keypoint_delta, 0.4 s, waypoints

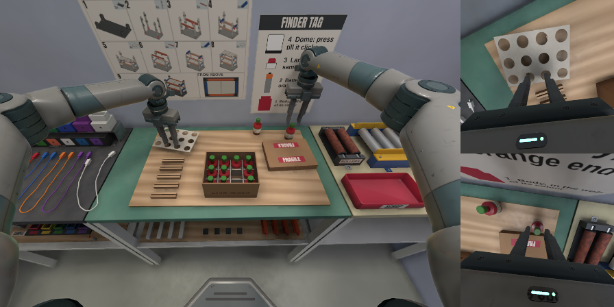R 287 492 649, 0 100 0, 100 0 0, 38. L -265 551 565, 0 100 1, 98 0 -22, 38. Base. Head 0 48. Camera 611, 0 74 67, 100 0 0

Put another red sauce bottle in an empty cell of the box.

R501518496500500499500500499 L499500500 B500500500 E501500
